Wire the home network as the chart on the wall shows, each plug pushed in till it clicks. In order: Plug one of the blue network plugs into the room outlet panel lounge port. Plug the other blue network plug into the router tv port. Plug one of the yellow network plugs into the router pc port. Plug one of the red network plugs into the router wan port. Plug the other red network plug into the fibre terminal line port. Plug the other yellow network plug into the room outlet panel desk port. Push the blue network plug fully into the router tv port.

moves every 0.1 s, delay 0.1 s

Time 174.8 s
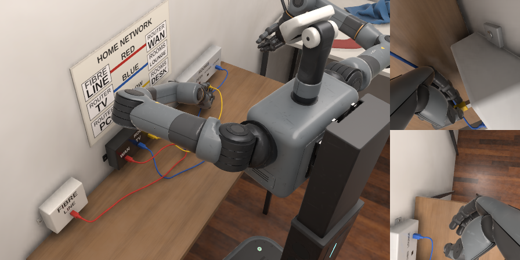C545 R568726594417547470536587534025t517526623i525568625m506567624r487540567e663697539 L513755560539508592495401511005t516465624i524443625m506443625r486457556e460684451

L494500504
L495500504
L495500503
L495500503
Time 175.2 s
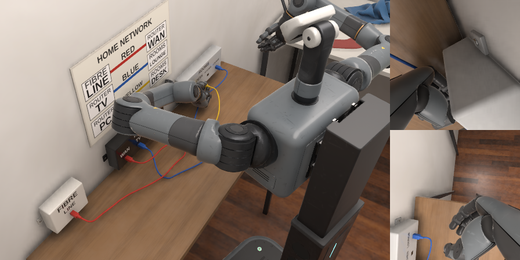C545 R568726594417547470536587534025t517526623i525568625m506567624r487540567e663697539 L511755561539509592495401512006t516465624i524442626m506443624r486457556e459688450

L494499503t503478492i499514495m500510496
L495499503t504475490i499516494m500511494
L494499503t504473489i499517494m500512494
Li499517493
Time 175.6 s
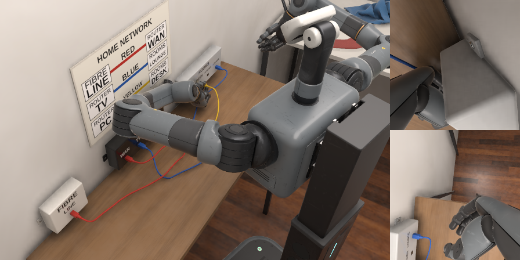C545 R568726594417546470536587534025t517526623i525568625m506567624r487540567e663697539 L510755562539508592495401511005t516464624i524443626m506443624r486457556e459689450

R498500500
hold
hold
L494498503
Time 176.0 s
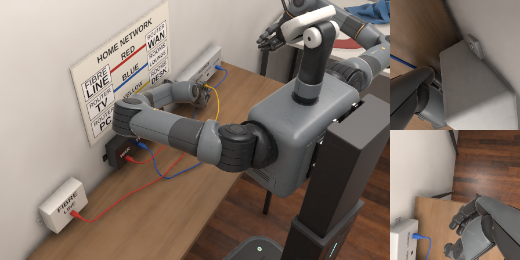C545 R568726594417546470536587534025t517526623i525568625m506567624r487540567e663697539 L510755562538508592495401511005t515464624i524443626m506443624r486457556e459688450

L492497503t506467484i498520491m500515492
L490496504t506466484i498521491m500516492
L488495505t506465483m500516491
L486494506
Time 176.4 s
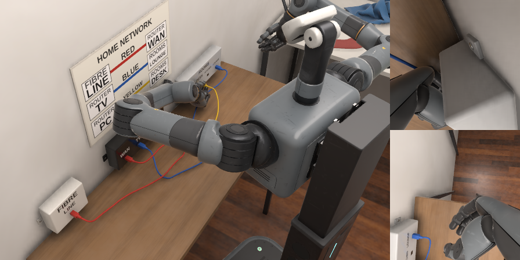C545 R569726594417546470536587534025t517526623i525568625m506567624r487540567e663697539 L510755562538508592495401511005t515464623i524443626m506443624r486457556e459689450

L485493507
L485493508
R495501501 L486493509
L486494510
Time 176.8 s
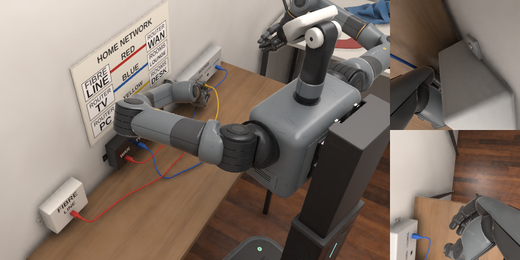C545 R569726594416546470536587534025t517526623i525568625m506567624r487540567e663697539 L510755562537508592495401510005t515463623i524442626m506442624r486457556e459689450

R495501501
L486494508
L487493506
R497500500
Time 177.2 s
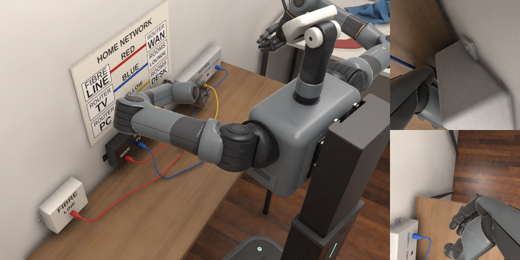C545 R568726594417546470536587534025t517526623i525568625m506567624r487540567e663697540 L509755563538506592498400507004t515463623i524442626m506443624r486457556e459688450

hold
hold
hold
L489493504
L490493502
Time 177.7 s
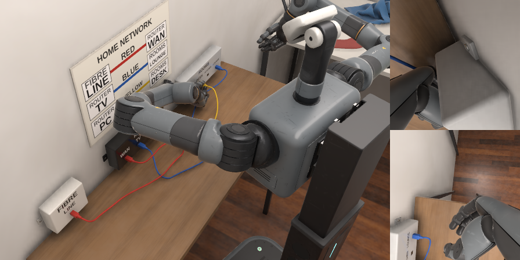C545 R569726594417546470536587534025t517526623i525568625m506567624r487540567e663697540 L509755563537506593497400508004t515463623i524442626m506442624r486457556e459687450

L491493501
R497500499 L491493500
L489493501
L486492502
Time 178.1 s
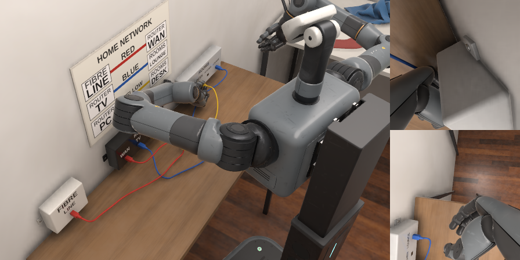C545 R569726595417546470536587534025t517526623i525568625m506567624r487540567e663697539 L509755563537507593497400508004t515463623i525441626m506442624r486457556e459687450

L485492503
L484492505
L485492506
L486492508
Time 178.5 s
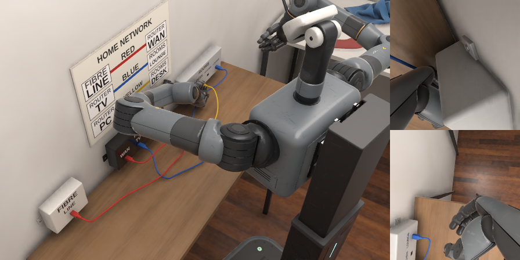C545 R569726594416546470536587534025t517526623i525568625m506567624r487540567e663697539 L509755563538506592498400507004t515463623i525441626m506442624r486457556e459688450

L487492510
L488493511
hold
R497501502 L487493510
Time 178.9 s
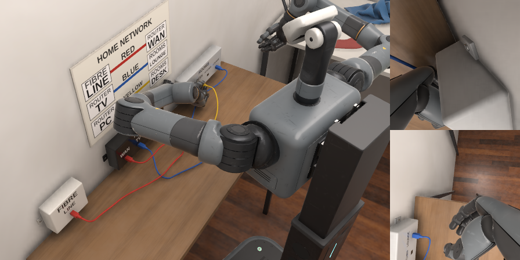C545 R569725594417546470536587534025t517526623i525568625m506567624r487540567e663697540 L509755563537506593497400507004t515462623i525441626m506442625r486457556e459688450

L486493509
L486492508
hold
L486492508
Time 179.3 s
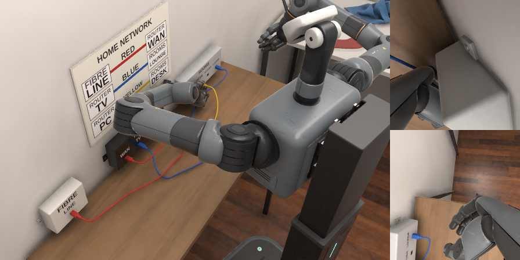C545 R569726594417546470536587534025t517526623i525568625m506567624r487540567e663697539 L509755563537506593498400507004t515462623i525441626m506442625r486457556e459688450

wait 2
L488494507
R495501500 L490495506
L493497505
L495498505
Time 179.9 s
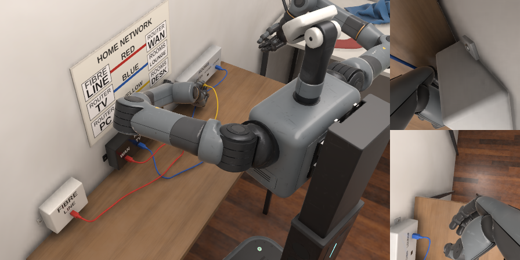C545 R568726594417546470536587534025t517526623i525568625m506567624r487540567e663697539 L509755563537506593497400508004t515462623i525441626m506442625r486457556e459687451

L494499506
R498501502 L493499508
R498501502 L491498509
L489498511
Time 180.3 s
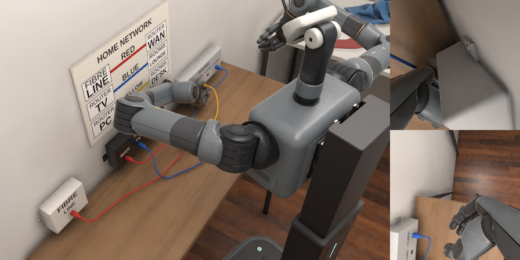C545 R568725594417546470536587534025t517526623i525568625m506567624r487540567e662697540 L509755563537507593497400508004t515462623i525441626m506442625r486457556e459688451

L488498511
L487497511
L485497509
L484496508
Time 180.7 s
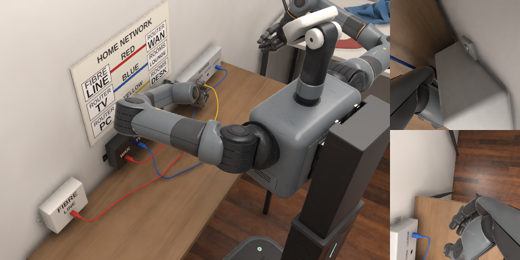C545 R569725594416546470536587534025t517526623i525568625m506567624r487540567e663697539 L509755563538506592499400507004t515462623i525441626m506442625r486457556e459688450

L484496506
L483496505
R494500501
R494500500 L483496506
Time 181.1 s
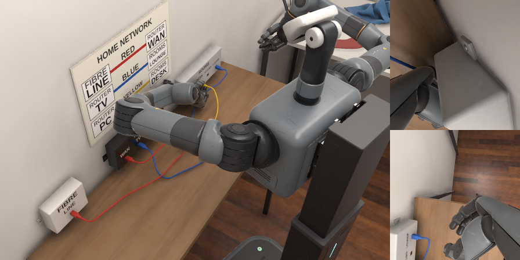C545 R569726594416546470536587534025t517526623i525568625m506567624r487540567e663697539 L509755563539505592499400506004t515462623i525441626m506442625r486457556e459688450

L484496507
L484496508
hold
L484496508
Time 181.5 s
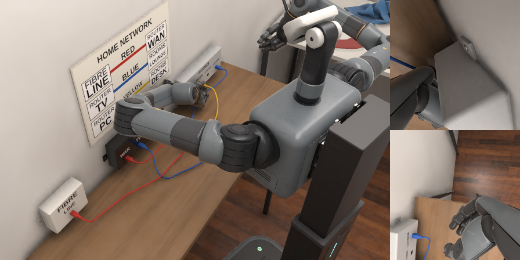C545 R569726594416546470536587534025t517526623i525568625m506567624r487540567e663697539 L509755563538505592499400506004t515462623i525441626m506442625r486457556e459689450

hold
L484496508
R496501501 L485497508
L491498504
R496501502 L497499501t506469485i498522491m500517492
L499500500t505477490i499516493m500512494r500501503
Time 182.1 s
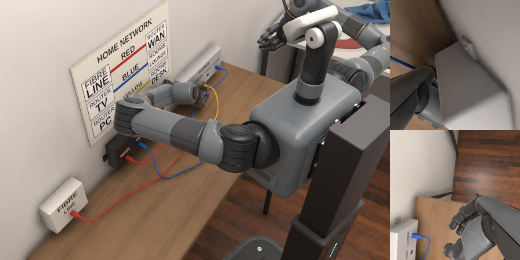C545 R569726594417546470536587534025t517526623i525568625m506567624r487540567e663697539 L509755563537506593497400508004t515462623i525441626m506442625r486457556e459687451

Lt503494497i500504497m500501498r500503506
Lt502507500i501493500m500494500r500501507
Lt502508500i501493499m500493500r500500507
Lt501509501m500493501r500500506
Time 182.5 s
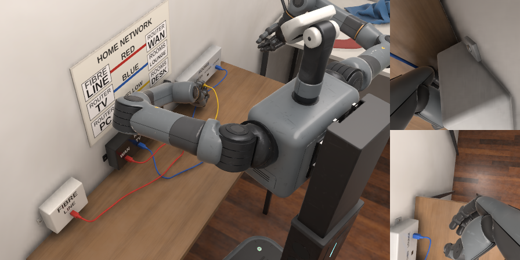C545 R568726594417546470536587534025t517526623i525568625m506567624r487540567e662697540 L509755563536507593495401509011t516466623i525438625m506439624r487459562e459687451

R498500500 Lt500505500i500498499
Lt500501500m500497500
L499499499497503498500t500499500
L502500499498499498500
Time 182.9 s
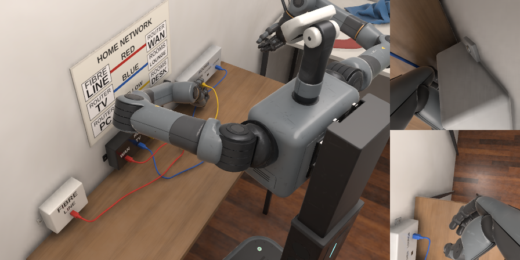C545 R568726594417546470536587534025t517526623i525568625m506567624r487540567e663697539 L508755563536507593496401509021t517472623i525435624m506433625r487459567e460686451

L508501499498495498500m500501500e514461523
L522504496497495496500e536436544
L515503496498492497500e556429549
L502502496499490500500m500501500e556446537
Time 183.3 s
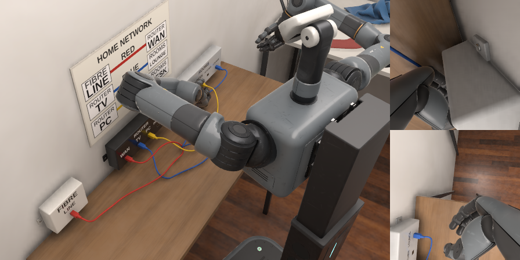C545 R567726594417547470537587534025t517526623i525568625m506567624r487540567e663697539 L512756563528507596491401510020t517471624i525435624m506434625r487459567e475662468

L495498498500489501500m500501500e543468523
L497499498500490500500m500501500e534480516
L498500498500491500500
L500500499500494500500
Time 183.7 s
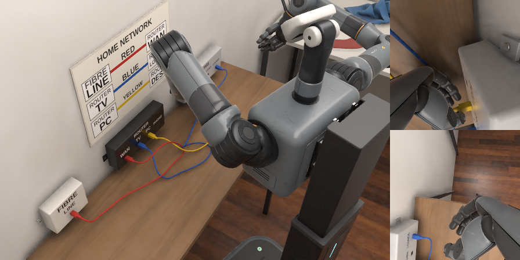C545 R568726594417547470536587534025t517526623i525568625m506567624r487540567e663697539 L511755562513507599490401508020t517471624i525435624m506435624r487459567e491651476

hold
hold
Lt500498500i500501500m500502500
Lt500495500i500504500m500505500
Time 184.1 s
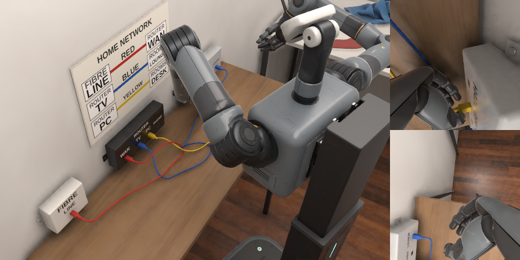C545 R568726595417546470536587534025t517526623i525568625m506567624r487540567e663697539 L511755562509507599490401508020t517471624i525435624m506435624r487459567e493651476

hold
Lt499500500i500504500m500505500
Lt500501500i500504500m500505500
Li500504500m500505500
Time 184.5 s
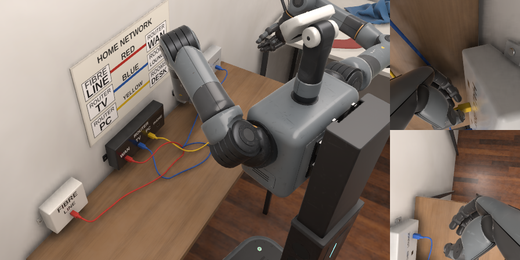C545 R568726594417547470536587534025t517526623i525568625m506567624r487540567e663697539 L511755562510507599490401508013t517469624i525439624m506441625r487459567e492651476

Li500505500m500505500
Li500505500m500505500
Li500505500m500506500
Li500505500m500506500
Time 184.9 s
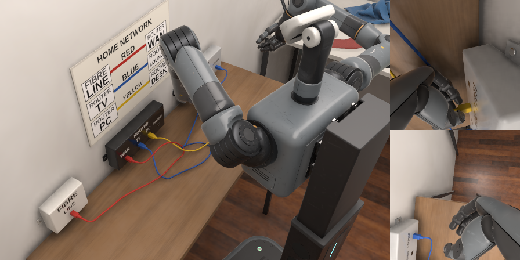C545 R568726594417547470536587534025t517526623i525568625m506567624r487540567e663697539 L511755562510507599490401508009t517471624i524444625m506445625r487459567e493651476

Lt501492498i500503499m500504498r500500499
Lt502478493i499509496m500509494r500500497
Lt504467487i499515493m500514491
Lt504465485i499517492m500516490r500500497
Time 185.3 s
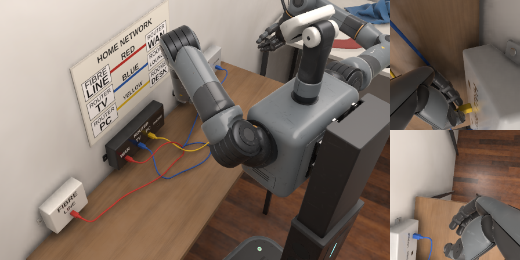C545 R568726594417547470536587534025t517526623i525568625m506567624r487540567e663697539 L511755562510507599490401508006t516469624i524446625m506447625r487459565e493651476

Lr500500497
Lr500500497
Lr500500497
Lr500500497
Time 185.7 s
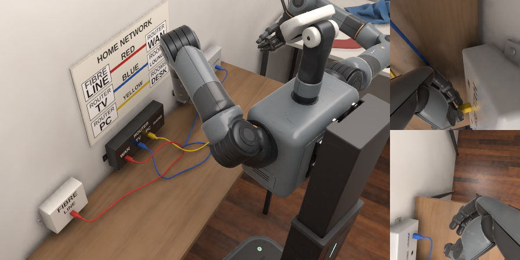C545 R568726594417547470536587534025t517526623i525568625m506567624r487540567e663697539 L511755562510507599490401508004t515467623i524446625m506447625r487459561e493651476

hold
Lt506466485m500517490r500499497
L498500501t506465484i499518492
L496499502e492503497
L494498503t506464484m500518490r500499499e488504495
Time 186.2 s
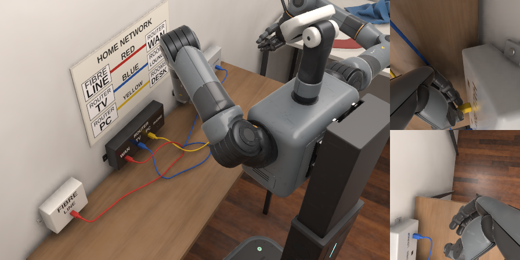C545 R568726594417546470536587534025t517526623i525568625m506567624r487540567e663697539 L511755562510507599490401508004t515467623i524446625m506447625r487458558e492651476

L492497505e487505494
L490497506e488504494
L489496507501499500500e492503496
R497501501 L490496509
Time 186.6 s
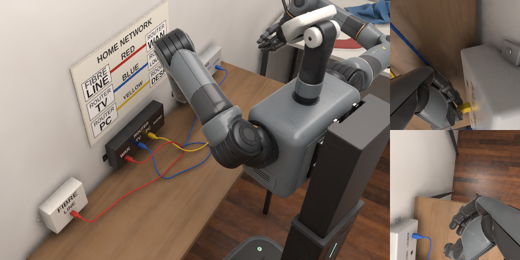C545 R569726594417546470536587534025t517526623i525568625m506567624r487540567e663697539 L510755562511508599491401509004t514466623i524445625m506447625r486458557e488652474

L490497510
L490497511
R497501502
hold
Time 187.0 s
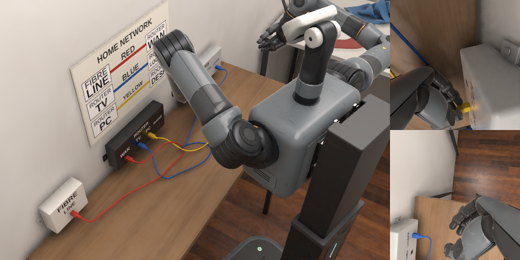C545 R568725594417546470536587534025t517526623i525568625m506567624r487540567e663697539 L510755562511508599491401509004t514466623i524445625m506446625r486458557e488653474

L489497510
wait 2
R498501502 L490497508
L492497507
L494498505
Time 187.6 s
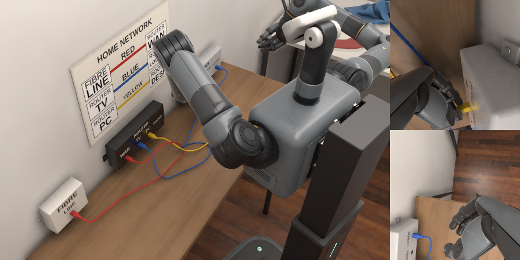C545 R568725594417546470536587534025t517526623i525568625m506567624r487540567e663697539 L510755562511508599490401509004t514466623i524445625m506446626r486458557e488652474

L496499503
L499500502
L501500500
L501500499
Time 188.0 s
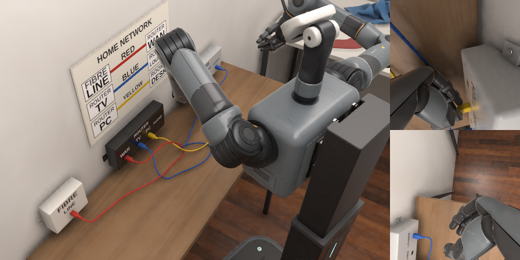C545 R568726594417546470536587534025t517526623i525568625m506567624r487540567e662697540 L511755562510507599491401508003t513465623i524446625m506447625r486458557e490652475

R500500500 L501501499i498520491m500519488r500499499
Lt507473489i499517493m500517491
L501500499t507476491i499515494m500515492
Lt507475491
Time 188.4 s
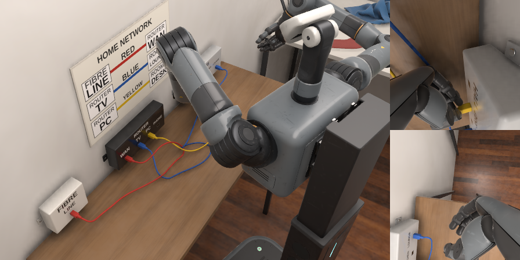C545 R568726595417547470536587534025t517526623i525568625m506567624r487540567e663697540 L511755562509506599490401507002t513465623i524446625m506447626r486457556e490652475

Lt507473489i499516493m500516491
Lt508468486i499518492m500518489
L500500500t508465484i498520491m500520488
L498500500t508466485m500519488
Lt507475490i499512494m500511492r500501502
Lt505495498i500497498m500497497r500501505
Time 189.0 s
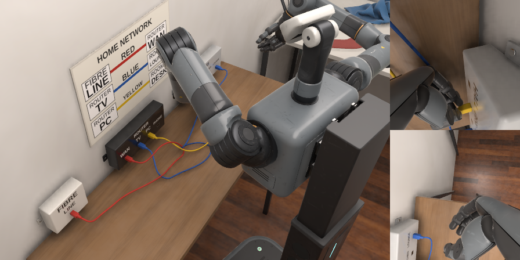C545 R568726594417547470536587534025t517526623i525568625m506567624r487540567e663697539 L511755562509506599490401507001t512465623i524446625m506447626r486457556e490652475

Lt504508501i501488501m500489499r500503508
Lt505511501i501487500m500487499r500501506
R499500500 Lt505511501i501488500m500486500r500501505
L498500500i501495499m500493500r500501504
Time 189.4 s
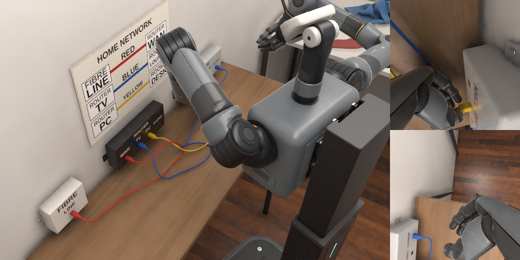C545 R568726594417546470536587534025t517526623i525568625m506567624r487540567e663697539 L511755562509506599490401507020t516472624i525435625m506436624r487459564e490652475

Lt500501500m500498500
L500500499
L501499495i500501500
L501499490
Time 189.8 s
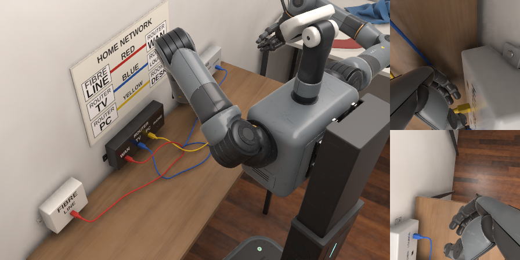C545 R568726594417547470536587534025t517526623i525568625m506567624r487540567e663697539 L510755562509507599490401507027t517475624i525432624m506432624r487460567e490651475

L501498485e498493495
L503496481e495493492
R500500499 L508491479e500487492
L513487478
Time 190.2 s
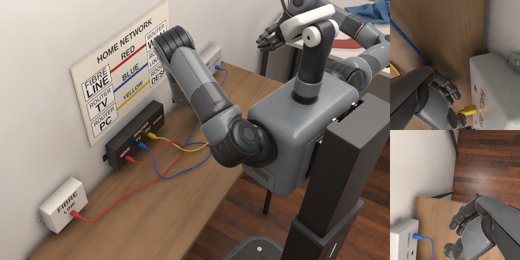C545 R568726594417547470536587534025t517526623i525568625m506567624r487540567e663697539 L511754555509507599490401508026t517475624i525433624m506432624r487460567e489648472

R501500500 L517483478
L518483480
L514486485
L509491490
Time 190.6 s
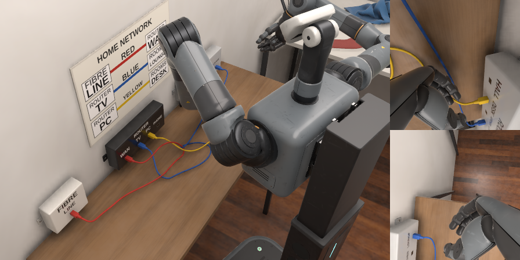C545 R568726594417546470536587534025t517526623i525568625m506567624r487540567e663697539 L518747546509507599490401508026t517475624i525433624m506432624r487460567e494639469

L504496495
hold
L500500500
hold
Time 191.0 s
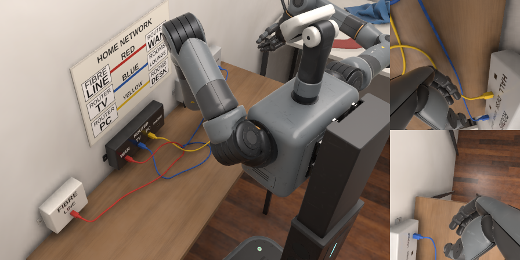C545 R568726595417547470536587534025t517526623i525568625m506567624r487540567e663697539 L520745544509506599490401507026t517475624i525433624m506432624r487460567e495637469

L501498499
L508490495
L516481490
L522474486e524474486
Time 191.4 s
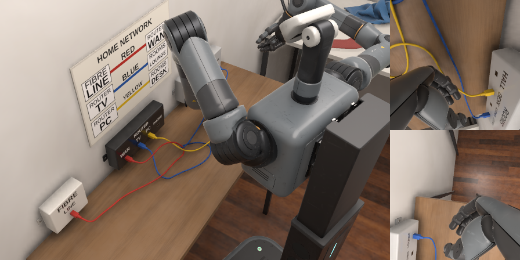C545 R568726595417547470536587534025t517526623i525568625m506567624r487540567e663697539 L523741542509506599490401507026t517475624i525433624m506432624r487460567e498633466

L525472484e526472483
L520478487
L512486492
L505494497
